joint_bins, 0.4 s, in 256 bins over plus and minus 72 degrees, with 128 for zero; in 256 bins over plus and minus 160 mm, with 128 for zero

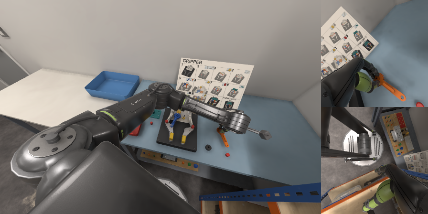R joints -63 8 -1 140 0 -80 -43, 1 -253 755, -43 -49 -76, 48 59 -65, 96, tips 15 -12 123, 21 106 124, 4 106 125, -13 107 122, -28 104 102. L joints 74 4 -91 86 37 -85 90, 505 -79 914, 0 0 -100, -100 -6 0, 7, tips 15 -33 124, 24 -56 126, 6 -55 125, -10 -41 56, -22 -41 51. Torso joints 459. Base. Head 33 49. Camera 86 41 1425, 55 36 -76, 55 -84 0

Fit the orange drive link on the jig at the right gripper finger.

128 128 128 128 128 128 128 255 128 128 128 128 128 128 128 128 128 128 128 128 128 128 128 136 147 134 151 137 121 125 0 128 128 128 128 128 128 128 128 128 127 127 128 128 127 127 128 128 128 128 128 128
